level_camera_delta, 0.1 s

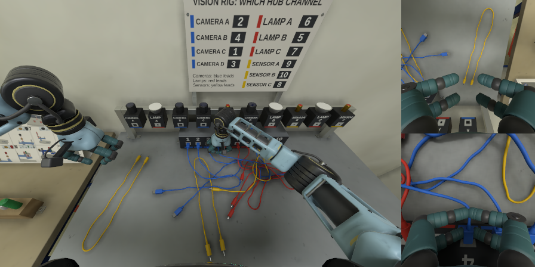R 90 547 394, 0 100 4, -100 0 -6, 0, tips 19 -5 107, 19 6 107, -19 13 108, -19 -12 107. L -287 339 215, 0 100 0, -100 0 0, 25, tips 19 21 109, 19 -21 109, -19 -21 109, -19 21 109. Base. Head 0 47. Camera 576, 0 73 69, 100 0 0

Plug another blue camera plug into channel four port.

R501494496499501500500t500494499i500504498m500498497r500501497 L500501503500500500501t500500500i500500500m500500500r500500499 B500500500
